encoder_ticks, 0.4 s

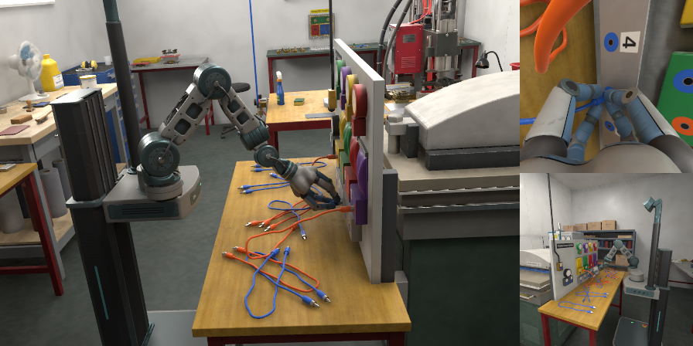R joints 69 -90 36 122 18 -27 67, 634 -57 875, 79 1 -61, 44 -70 56, 13, tips 0 -21 157, 8 0 159, 0 11 158, -21 0 156. Torso joints 581. Base. Camera 521 -1462 1522, -8 93 -36, 100 5 -7
2835,1020,2455,3439,2253,1736,2805,13,0,-21,157,8,0,159,0,11,158,-21,0,156,581,0,0,2048

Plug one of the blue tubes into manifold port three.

2831,1032,2454,3429,2245,1746,2794,0,0,-11,153,-14,0,145,0,-9,145,-5,0,148,581,0,0,2048
